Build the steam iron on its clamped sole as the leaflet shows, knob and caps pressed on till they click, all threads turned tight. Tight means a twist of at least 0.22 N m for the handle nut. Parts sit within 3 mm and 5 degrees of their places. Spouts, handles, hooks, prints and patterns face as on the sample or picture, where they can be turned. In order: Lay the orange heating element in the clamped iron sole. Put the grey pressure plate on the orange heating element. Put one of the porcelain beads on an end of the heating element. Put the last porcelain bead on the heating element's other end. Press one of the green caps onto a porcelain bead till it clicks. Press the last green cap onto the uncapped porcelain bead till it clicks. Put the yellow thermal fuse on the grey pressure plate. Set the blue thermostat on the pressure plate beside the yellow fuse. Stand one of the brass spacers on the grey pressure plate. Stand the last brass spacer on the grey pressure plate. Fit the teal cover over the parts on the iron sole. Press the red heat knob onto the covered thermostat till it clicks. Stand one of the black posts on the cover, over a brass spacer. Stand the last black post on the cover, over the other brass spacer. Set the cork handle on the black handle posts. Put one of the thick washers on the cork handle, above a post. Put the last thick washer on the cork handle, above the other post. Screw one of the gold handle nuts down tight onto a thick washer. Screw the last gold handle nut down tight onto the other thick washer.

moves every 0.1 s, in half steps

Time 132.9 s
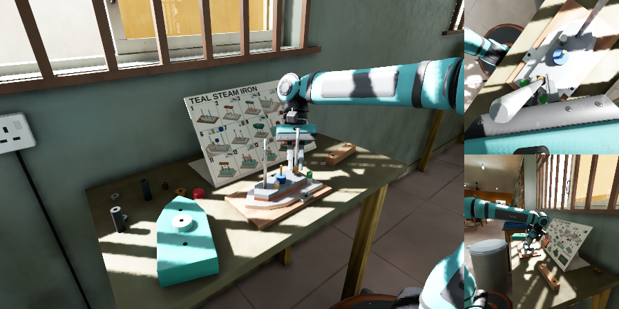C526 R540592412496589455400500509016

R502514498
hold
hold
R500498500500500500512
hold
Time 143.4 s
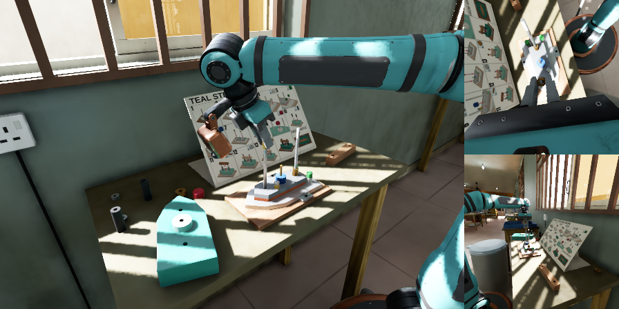C526 R518563397539589523549501413016

R501516498
hold
hold
hold
R503518499499498502500
R503540499496498502500
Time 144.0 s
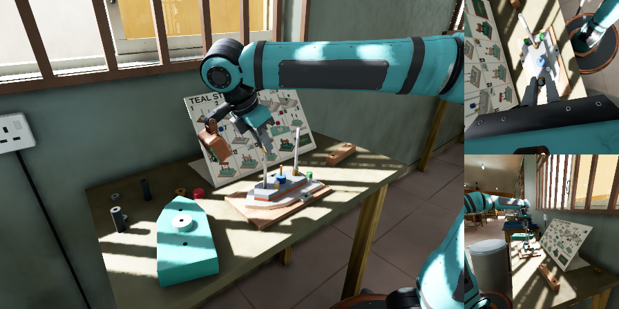C526 R517566397539589523549501413016

R503560499
R503568499
R503574499
R503576499
R503572499
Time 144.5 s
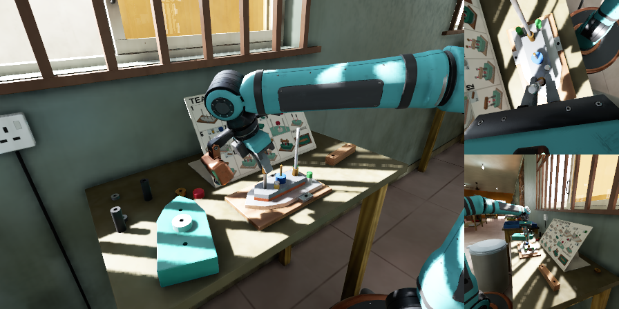C526 R518581397538590522550500413016

R503564499
R503546499
R501530498
hold
hold
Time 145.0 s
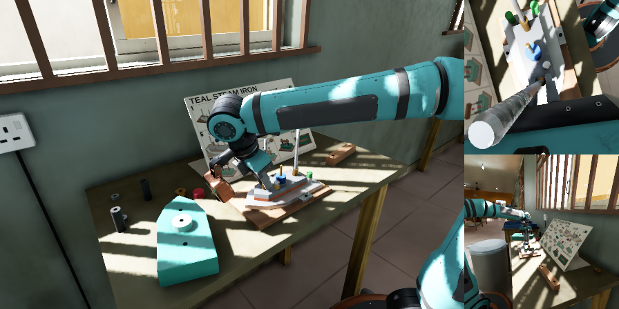C526 R517593397538590522550500413016

R503498499
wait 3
R503496499500502500512
hold
R503498499500500500500
hold
